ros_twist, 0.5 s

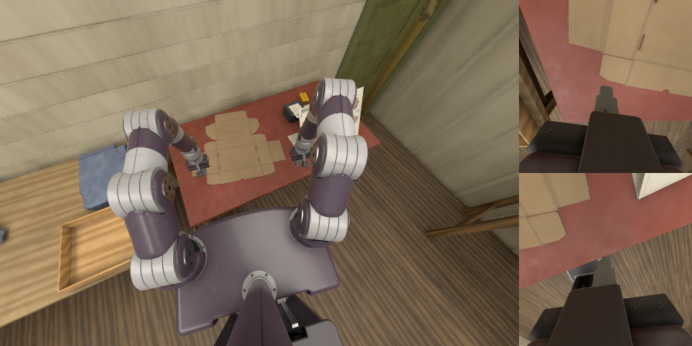R 401 -316 129, -1 0 -100, -3 -100 0, 0. L 472 162 117, -1 0 -100, -3 -100 0, 0. Base. Camera 5 -16 906, 44 -11 -89, -24 -97 0

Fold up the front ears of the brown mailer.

right_twist: {linear: {x: 0.127, y: 0.122, z: -0.144}, angular: {x: 0.00, y: 0.00, z: 0.00}}
right_gripper: {position: 0.000}
left_twist: {linear: {x: 0.023, y: 0.062, z: -0.138}, angular: {x: 0.00, y: 0.00, z: 0.00}}
left_gripper: {position: 0.000}
cmd_vel: {linear: {x: 0.000, y: 0.000}, angular: {z: 0.000}}
